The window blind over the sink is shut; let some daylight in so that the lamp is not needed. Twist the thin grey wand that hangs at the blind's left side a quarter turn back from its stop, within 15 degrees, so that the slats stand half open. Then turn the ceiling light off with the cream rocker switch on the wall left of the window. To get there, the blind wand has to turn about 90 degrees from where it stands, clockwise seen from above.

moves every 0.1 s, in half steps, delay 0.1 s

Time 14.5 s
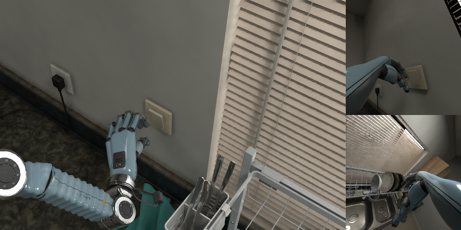C548 R503598262500600500599500516108t516523626i525655627m507655627r489656622l472656603e443612216 L483732438540564566523562425028t516433626i525389627m507389627r489388623l472385606e418680367

L519496518
L516496517
L512498512
L507498510
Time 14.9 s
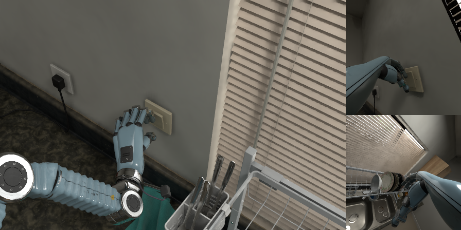C548 R504598262500600500599500516108t516523626i525655627m507655627r489656622l472656603e443612216 L487732442540564566522563425028t516433626i525389627m507389627r489388623l472385606e421681367

L505498506
L504500505
hold
hold
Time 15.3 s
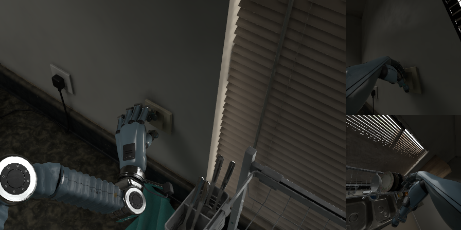C548 R503598261500600500599500516108t516523626i525655627m507655627r489656622l472656603e443612216 L487732443540564566522563425028t516433626i524389627m507389627r489388623l472385606e422682366

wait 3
L501500502
Li501499501
Li501499501
hold
hold
L490498483t500505500i500493500m500495500r500495500l500495500
L474494461t500517501i501481500m500483500r500485500l500484500
